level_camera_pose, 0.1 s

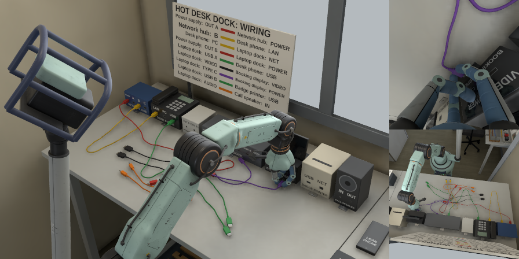R 213 1163 1290, 2 100 2, 62 -3 78, 21, tips 0 28 102, 11 6 148, -14 7 148. Base. Camera 1179, -4 58 81, 100 7 0
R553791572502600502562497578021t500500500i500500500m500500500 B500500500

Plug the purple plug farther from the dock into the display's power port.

R553791572502600502562497578006i489499494m511499495
